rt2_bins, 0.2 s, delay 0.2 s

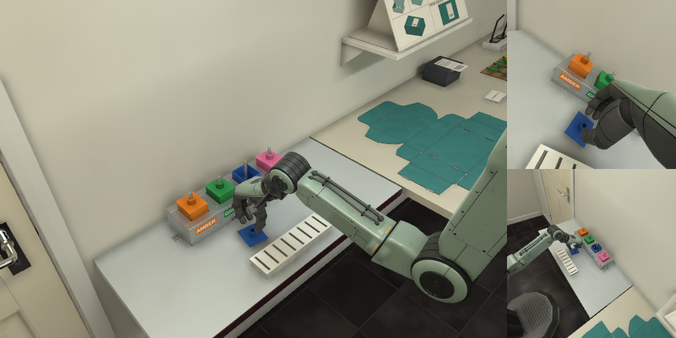R 600 43 60, 0 0 -100, 99 -14 0, 30, tips 19 31 149, 31 80 150, 8 81 150, -13 49 80. Base. Camera 34 570 843, 57 -54 -62, -71 -70 -4

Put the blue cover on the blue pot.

0 128 127 118 128 128 128 187 128 128 128 128 128 128 128 128 128 128 128 128 128 128 128
